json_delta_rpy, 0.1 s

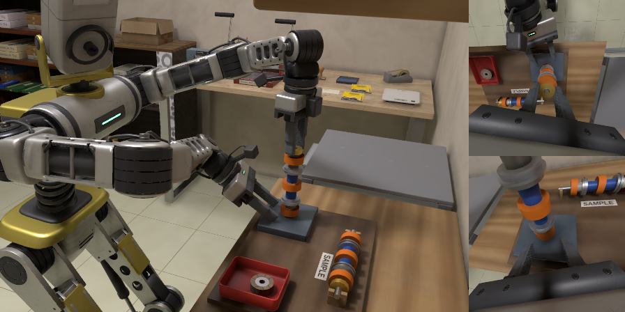R 484 42 45, 76 16 -63, 21 -98 0, 54. L 522 50 202, 0 0 -100, 33 94 0, 29. Base. Camera 648 -786 554, -27 87 -41, 95 31 2

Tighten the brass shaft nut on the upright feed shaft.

{"left": {"position": {"x": -0.5, "y": -0.5, "z": -0.1}, "rotation": {"roll": 0.0, "pitch": 0.0, "yaw": 2.3}, "grip": 0.38}}
